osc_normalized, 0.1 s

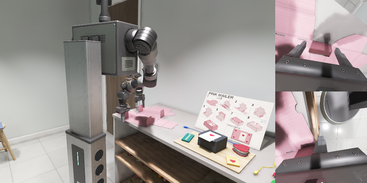R 316 87 12, 0 0 -100, -99 12 0, 0. L 599 105 45, -1 -14 -99, 100 0 -1, 96. Base. Camera -690 -746 542, 80 55 -22, 57 -82 2

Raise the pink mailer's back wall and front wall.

[0.000, 0.000, 0.000, 0.000, 0.000, 0.000, 1.00, 0.000, 0.000, 0.000, 0.000, 0.000, 0.000, -0.75, 0.000, 0.000, 0.000]
